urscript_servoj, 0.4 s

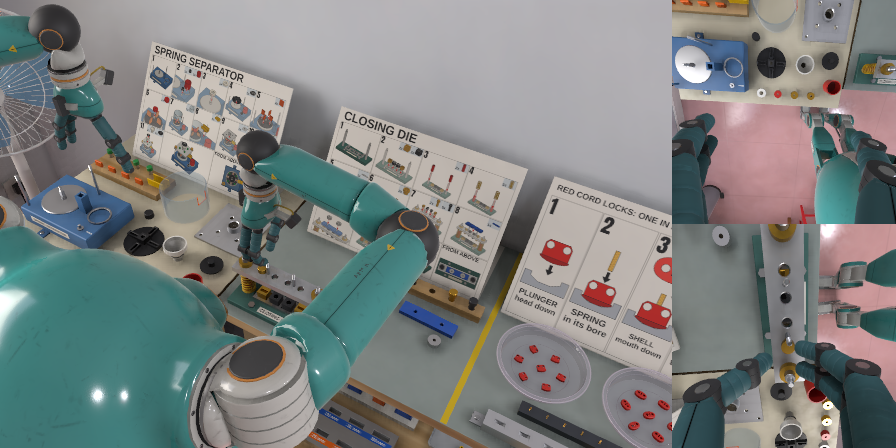R joints 92 29 -68 98 -92 95 88, 392 25 950, -4 -1 -100, -100 1 4, 21, tips 0 -20 145, 12 18 147, -12 19 147. L joints 95 101 -56 126 -61 100 -38, 309 321 1128, 0 0 -100, 0 -100 0, 126, tips 0 75 145, 12 -74 147, -12 -74 147. Torso joints 476. Base. Camera -233 -458 1794, 63 33 -70, 49 -87 3
servoj([1.6012, 0.5101, -1.1841, 1.7189, -1.6061, 1.6539, 1.5341]) # right
rq_move(212) # right
set_thumb([0.000, -0.020, 0.145]) # right
set_index([0.012, 0.018, 0.147]) # right
set_middle([-0.012, 0.019, 0.147]) # right
servoj([1.6664, 1.7693, -0.9809, 2.2034, -1.0568, 1.7537, -0.6605]) # left
rq_move(0) # left
set_thumb([0.000, 0.075, 0.145]) # left
set_index([0.012, -0.074, 0.147]) # left
set_middle([-0.012, -0.074, 0.147]) # left
set_torso([0.476])
set_base([0.000, 0.000, 0.0000])

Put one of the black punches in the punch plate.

servoj([1.6062, 0.6786, -1.1262, 1.6832, -1.5485, 1.7009, 1.3350]) # right
rq_move(211) # right
set_thumb([0.000, -0.019, 0.145]) # right
set_index([0.012, 0.019, 0.147]) # right
set_middle([-0.012, 0.018, 0.147]) # right
set_base([0.000, 0.000, 0.0001])
